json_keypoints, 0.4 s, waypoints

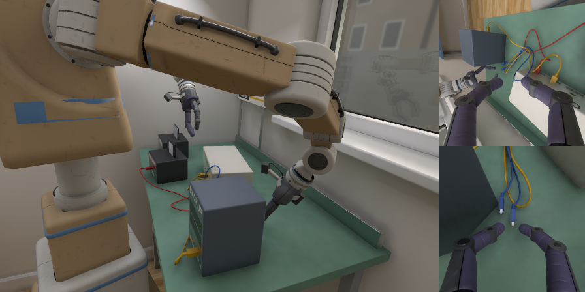R 386 -300 50, -19 46 -86, 93 37 0, 21, tips 0 -19 146, 0 19 147. L 357 6 225, -21 -66 -72, 8 73 -68, 27, tips 0 23 146, 0 -21 146. Base. Camera -62 -682 446, 58 75 -33, 80 -60 4
{"right": {"points": [409.0, -355.7, 153.3, 367.1, -307.6, 49.5, 405.3, -292.2, 49.5], "thumb": [0.0, -19.1, 145.8], "index": [0.0, 18.6, 146.5]}, "left": {"points": [382.4, 84.2, 312.0, 358.8, 22.8, 208.9, 354.9, -11.6, 241.1], "thumb": [0.0, 22.5, 146.3], "index": [0.0, -21.4, 146.1]}, "base": [0.0, 0.0, 0.000]}

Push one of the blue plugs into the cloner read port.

{"right": {"points": [404.4, -336.4, 119.2, 362.6, -288.3, 15.5, 400.9, -272.9, 15.4], "thumb": [0.0, -18.7, 146.0], "index": [0.0, 18.4, 146.6]}, "left": {"points": [382.9, 85.2, 311.7, 359.2, 23.7, 208.7, 355.4, -10.5, 240.7], "thumb": [0.0, 21.8, 145.5], "index": [0.0, -20.7, 146.2]}, "base": [0.1, 0.0, 0.001]}
